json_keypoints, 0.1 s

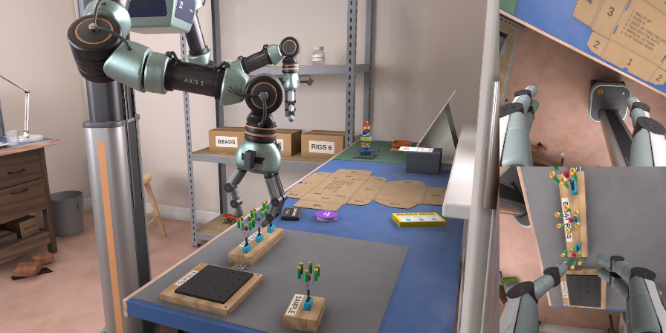R 327 -465 105, -12 5 -99, 91 -39 -13, 43, tips 0 -31 146, 12 29 147, -12 29 147. L 420 312 209, 0 0 -100, 0 -100 0, 126, tips 0 75 145, 12 -74 147, -12 -74 147. Base. Camera 383 -1301 389, -7 97 -22, 100 6 -3
{"right": {"points": [341.0, -470.9, 224.2, 298.2, -452.9, 109.1, 355.7, -477.3, 101.2], "thumb": [0.0, -31.2, 145.8], "index": [11.5, 28.6, 146.8], "middle": [-11.5, 29.1, 147.0]}, "left": {"points": [420.1, 312.0, 329.2, 419.8, 239.0, 209.1, 419.8, 385.1, 209.2], "thumb": [0.0, 75.1, 145.4], "index": [11.5, -74.1, 146.5], "middle": [-11.5, -74.1, 146.5]}, "base": [0.0, 0.0, 0.000]}

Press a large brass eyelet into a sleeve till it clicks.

{"right": {"points": [338.7, -470.0, 215.6, 296.5, -451.9, 100.5, 353.1, -476.0, 92.6], "thumb": [0.0, -30.1, 146.0], "index": [11.5, 28.5, 146.7], "middle": [-11.5, 28.8, 147.0]}, "left": {"points": [419.5, 312.4, 329.1, 419.3, 239.3, 209.1, 419.3, 385.4, 209.1]}, "base": [0.0, 0.1, 0.000]}
